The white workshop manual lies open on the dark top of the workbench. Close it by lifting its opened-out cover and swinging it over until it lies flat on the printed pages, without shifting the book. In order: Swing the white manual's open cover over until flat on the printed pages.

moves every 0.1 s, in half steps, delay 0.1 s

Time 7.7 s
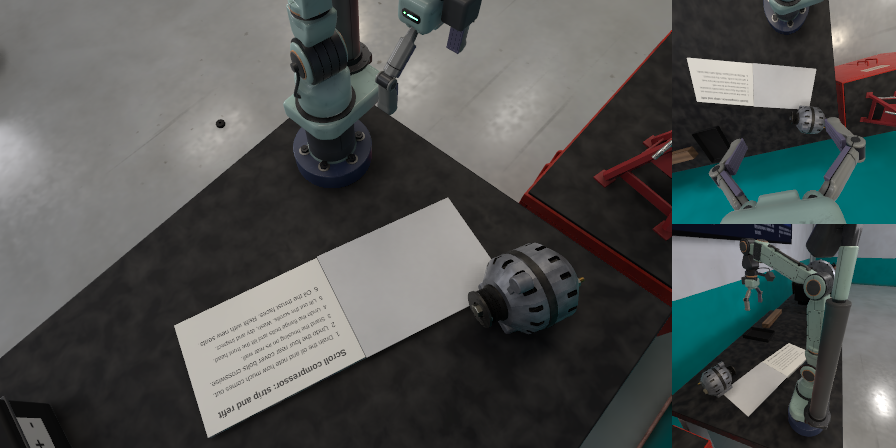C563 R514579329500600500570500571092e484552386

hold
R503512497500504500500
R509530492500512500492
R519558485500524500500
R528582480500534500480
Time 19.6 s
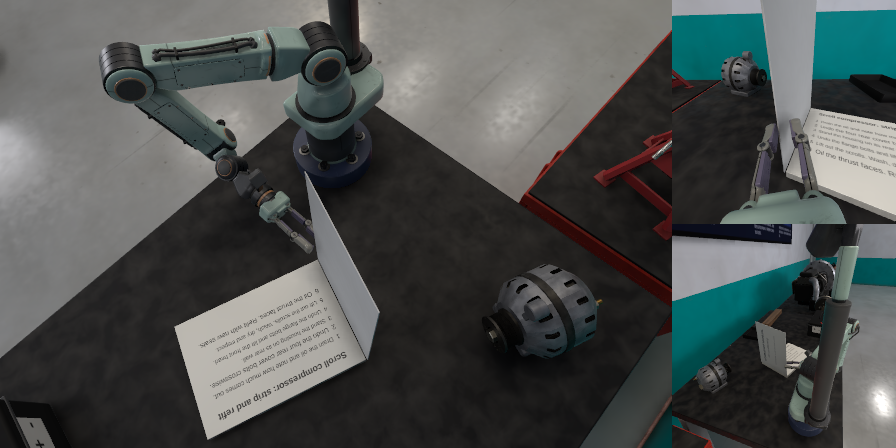C563 R472670327572518433436479426017e416605366

R440458474542510479500
R432456470542508482500
R424456467543510483500
R420464465544510485500
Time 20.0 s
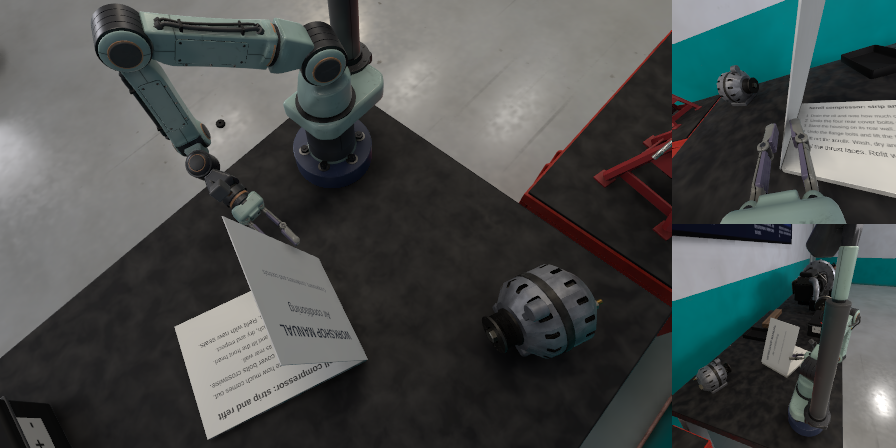C563 R462663322571526435431505428017e421592367

R420474465544512485500
R425492468544514485500
R430506471541516484503
R441522478541518484500
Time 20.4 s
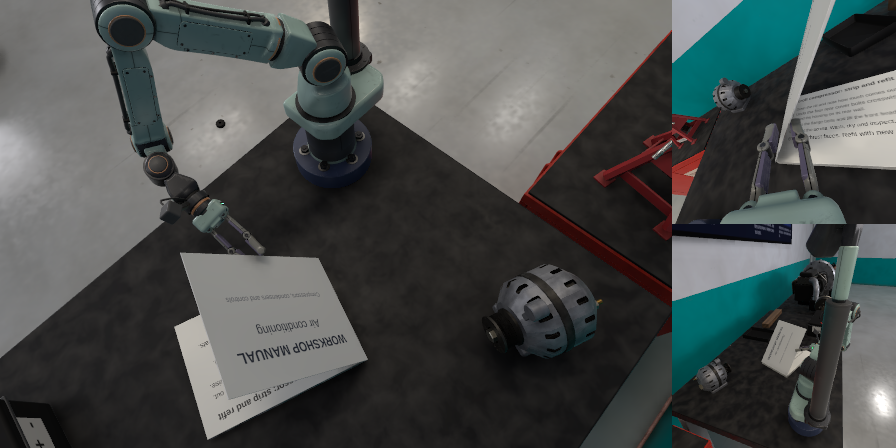C563 R449659316569537438428529437017e425584368

R449534482541520484500
R459544487541522484500
R463546489539522484500
R468550490537524485500
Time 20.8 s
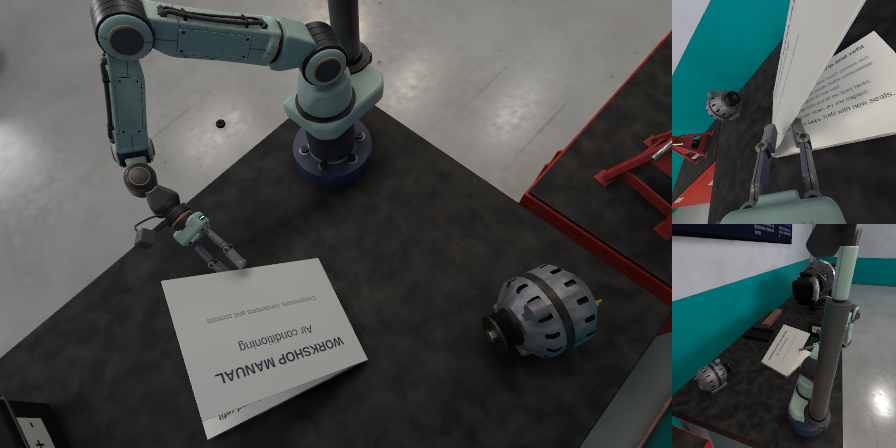C563 R440664313566545440425549455020e424587367

R471552487538524487500
R474554487537526488500
R477556488537528488500
R481562490535530489500
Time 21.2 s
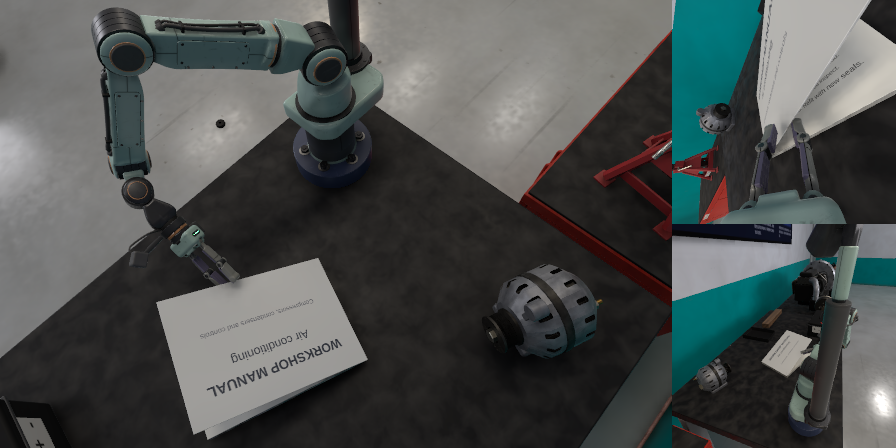C563 R435673311562553442425563478020e422591365

R484564493534530491500
R487562497531526493500
R490556500525522495500
R491542508516514497500
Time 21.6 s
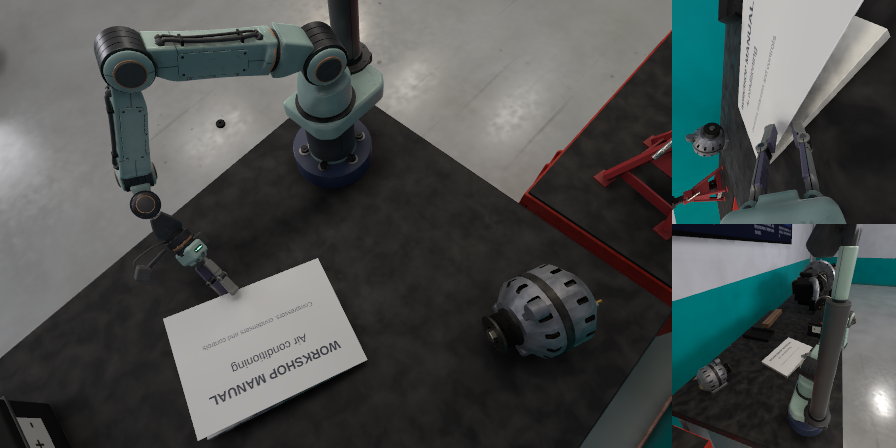C563 R432685310555562444428569506020e421597361

R492530512
hold
hold
hold
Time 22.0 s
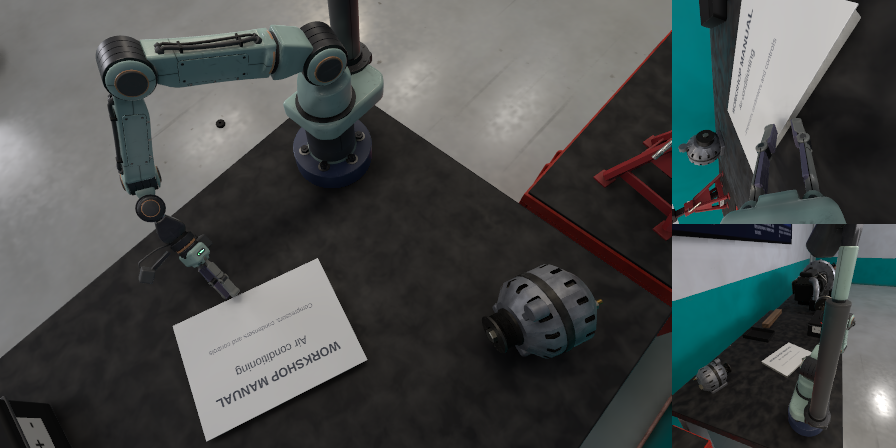C563 R431689311553564444428569510020e420599361

hold
R498486510
R495470517500500500511
R495446522
R498422523500500500540
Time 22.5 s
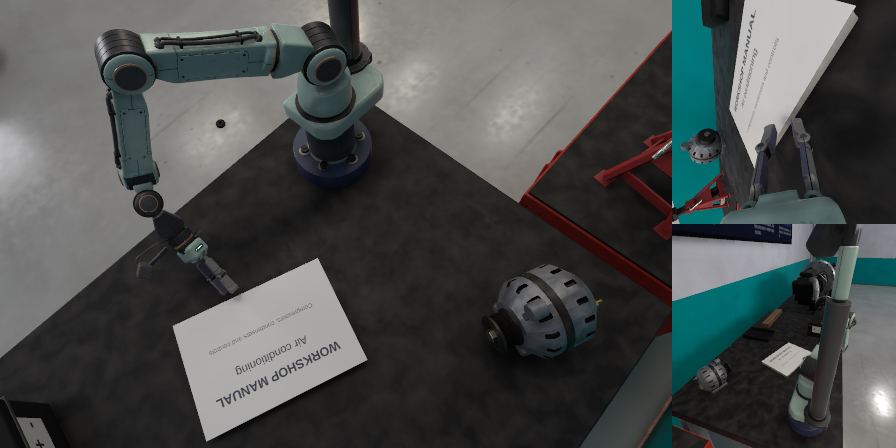C563 R431686313553564444428569510025e420597362

R503396523500500500536
R506378521500500500540
R511368517500500500535
R513372513
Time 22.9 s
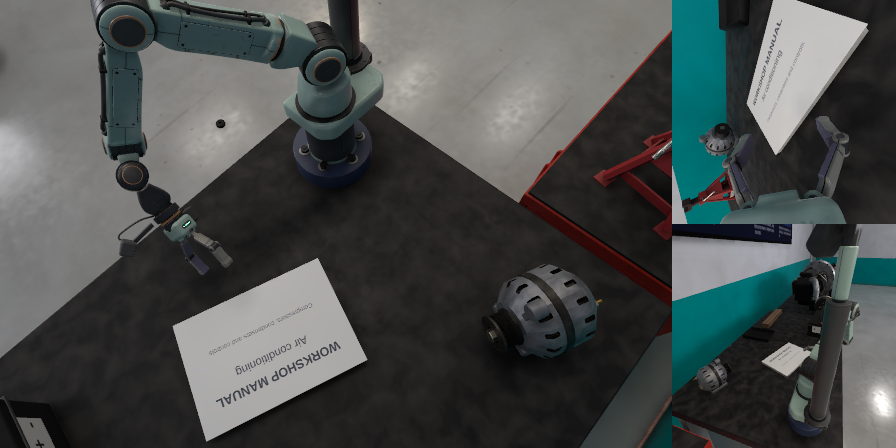C563 R431668317553564444428569511085e426584367

R512410508
R507454505
hold
R500498500
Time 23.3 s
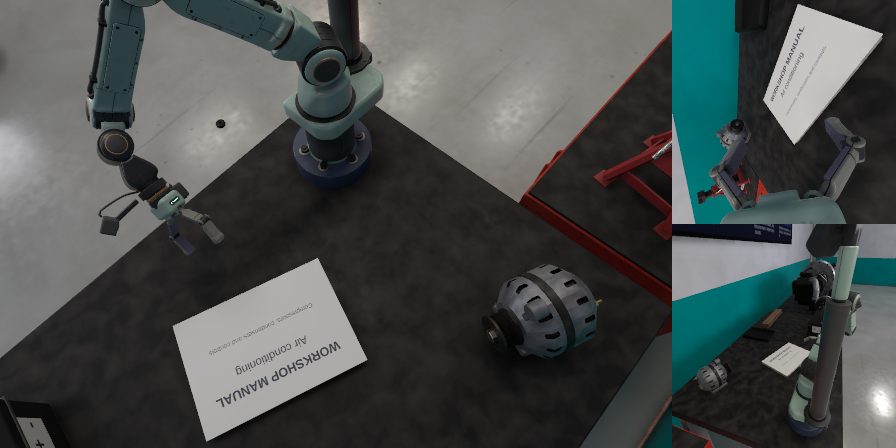C563 R433654318553564444428569511092e434572372

hold
hold
hold
hold
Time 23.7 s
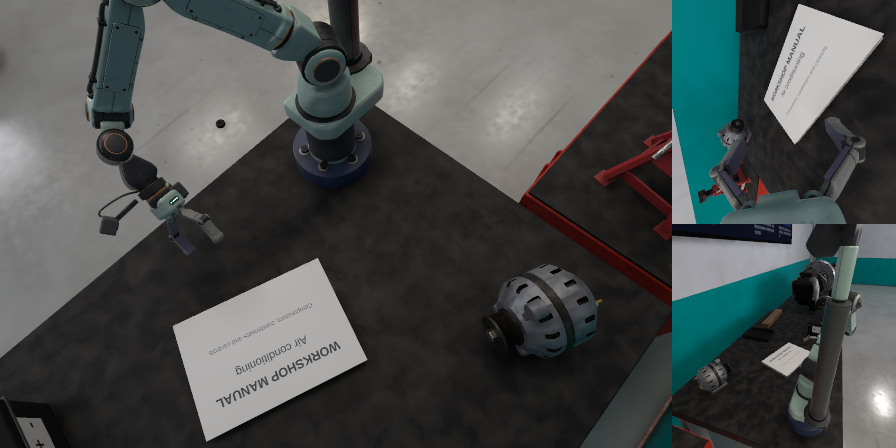C563 R433654318553564444428569510092e434572373

hold
hold
hold
hold
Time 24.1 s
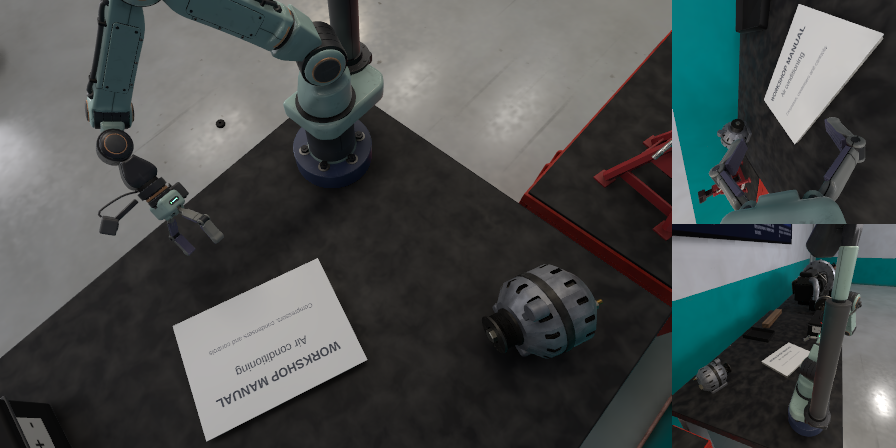C563 R433654318553564444428569510092e434572373

done
